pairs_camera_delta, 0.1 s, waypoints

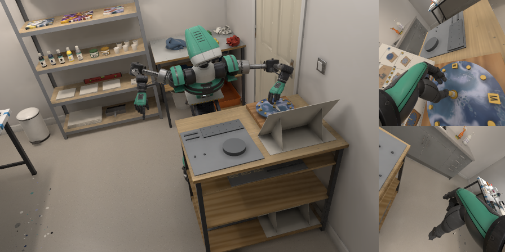R -283 -82 1984, 11 80 59, -14 60 -79, 70, tips 15 -12 123, 16 102 125, 6 44 74, -10 40 66, -22 39 60. L 556 -164 2021, 11 79 60, 74 -47 48, 20, tips 16 -29 125, 24 -64 126, 7 -64 125, -10 -41 66, -22 -39 59. Base. Camera 1246, -12 -80 -59

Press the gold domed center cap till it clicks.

R: position x=+1 y=+1 z=+0 rotation rx=+0.1 ry=+0.0 rz=-0.1 grip=-1 thumb thumb_x=+0 thumb_y=+0 thumb_z=+0 index index_x=+0 index_y=+3 index_z=-1 middle middle_x=+0 middle_y=+0 middle_z=+1 ring ring_x=+0 ring_y=+0 ring_z=+0 little little_x=+0 little_y=+0 little_z=+0 | L: position x=+0 y=+0 z=+0 rotation rx=-0.1 ry=-0.2 rz=+0.2 grip=+1 thumb thumb_x=+0 thumb_y=+1 thumb_z=+1 index index_x=+0 index_y=+0 index_z=+0 middle middle_x=+0 middle_y=+0 middle_z=+0 ring ring_x=+0 ring_y=+0 ring_z=-1 little little_x=+0 little_y=+0 little_z=+0 | base forward=+0 left=+1 turn_left=+0.0
